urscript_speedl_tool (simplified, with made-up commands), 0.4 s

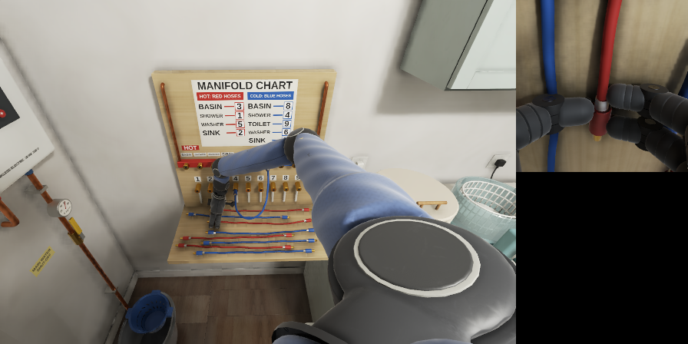R -227 962 834, -21 98 -6, 3 -5 -100, 10, tips 0 -18 158, 15 13 159, -15 15 159. Base. Head -48 37. Camera 967, 0 60 80, 100 0 0

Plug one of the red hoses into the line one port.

speedl(in_tool([-0.002, 0.001, -0.012, 0.00, 0.00, 0.00]), a=5)
rq_move(255)
set_thumb([0.000, 0.003, -0.001])
set_index([0.000, 0.000, 0.000])
set_middle([0.000, 0.000, 0.000])
set_base([0.000, 0.000, 0.000])
set_head([0.00, 0.00])
